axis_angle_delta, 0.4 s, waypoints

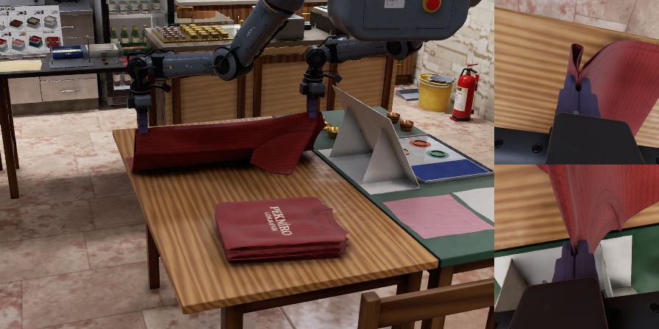R 526 35 201, 0 0 -100, 99 14 0, 5. L 440 634 201, -1 0 -100, 99 14 -1, 5. Base. Camera -1500 666 887, 90 -18 -39, -18 -98 2

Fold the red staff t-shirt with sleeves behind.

right position: 0.0 -0.1 3.8; gripper: 0.6
left position: 0.0 0.0 3.8; rotation: 0.53 0.42 -0.73 0.1; gripper: 0.0
